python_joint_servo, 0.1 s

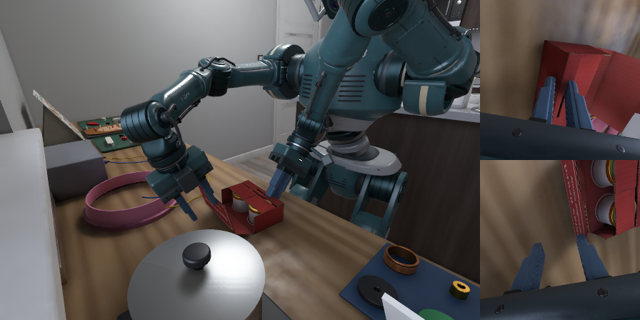R joints 92 -1 -111 37 -56 95 -46, 529 -33 871, -38 5 -92, -91 13 39, 41. L joints 115 -8 -130 130 -129 67 54, 336 -3 837, 58 -8 -81, 80 -11 59, 15. Torso joints 340. Base. Camera 744 344 1147, -60 -70 -38, -75 66 -3
right.servo_j([1.599, -0.022, -1.945, 0.649, -0.976, 1.658, -0.810])
right.gripper.move(0.041)
left.servo_j([2.010, -0.140, -2.276, 2.275, -2.260, 1.170, 0.941])
left.gripper.move(0.015)
torso.move(0.340)
base.move(0.000, 0.000, 0.000)

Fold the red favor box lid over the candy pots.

right.servo_j([1.653, 0.059, -1.967, 0.873, -0.880, 1.633, -0.703])
right.gripper.move(0.055)
left.servo_j([2.009, -0.138, -2.278, 2.271, -2.255, 1.162, 0.935])
left.gripper.move(0.014)
torso.move(0.339)
